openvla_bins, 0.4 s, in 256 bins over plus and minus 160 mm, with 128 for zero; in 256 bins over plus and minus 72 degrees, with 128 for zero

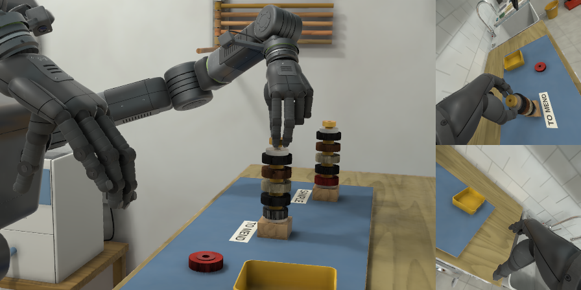R -148 43 594, -1 98 18, 96 6 -26, 96, tips 15 -12 123, 21 106 124, 4 106 125, -13 107 122, -28 104 102. L 108 -15 1041, -1 98 18, -10 -18 98, 34, tips 15 -22 125, 24 -71 126, 6 -71 125, -9 -40 66, -22 -39 59. Camera 1233, 1 -98 -18

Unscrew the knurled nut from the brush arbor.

128 128 128 128 128 128 255 128 128 128 128 128 128 128 128 128 128 128 128 128 128 128 127 128 128 127 153 133 91 128 128 128 128 128 128 128 128 128 128 128 128 128 128 128
